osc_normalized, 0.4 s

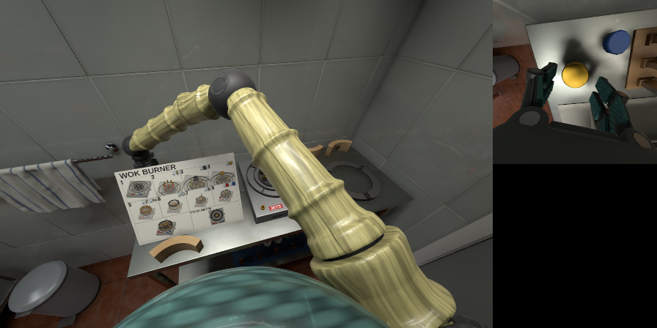R 710 336 54, 0 0 -100, -29 -96 0, 69. Base. Camera 132 -13 679, 72 -11 -69, -16 -99 0

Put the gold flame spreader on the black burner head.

[0.031, -0.014, -0.052, 0.000, 0.000, 0.000, -0.24, 0.000, 0.000, 0.000]
